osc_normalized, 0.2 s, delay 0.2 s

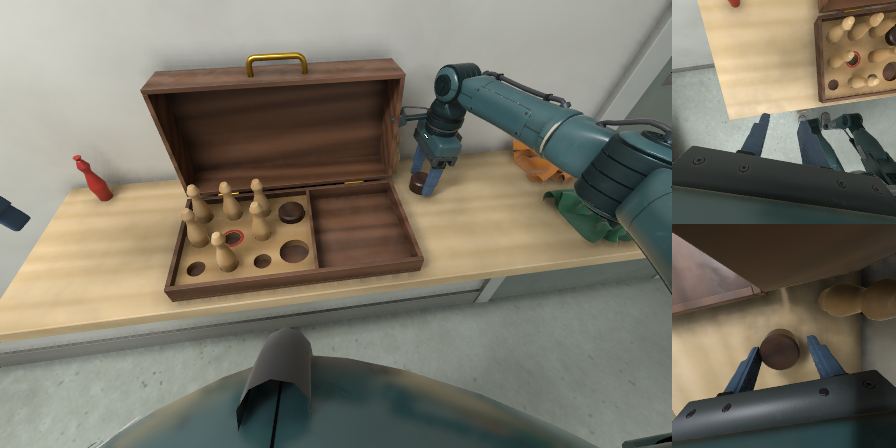R 609 -273 874, -1 10 -100, 100 3 -1, 64. L 402 339 1061, 16 -7 -98, -35 -94 1, 40. Base. Head -8 48. Camera 108 -11 1315, 66 -9 -74, -14 -99 0

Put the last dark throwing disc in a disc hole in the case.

[-0.002, 0.000, 0.001, 0.000, 0.000, 0.000, -0.01, 0.000, 0.000, 0.000, 0.000, 0.000, 0.000, 0.28, 0.000, 0.000, 0.000, 0.000, 0.000]
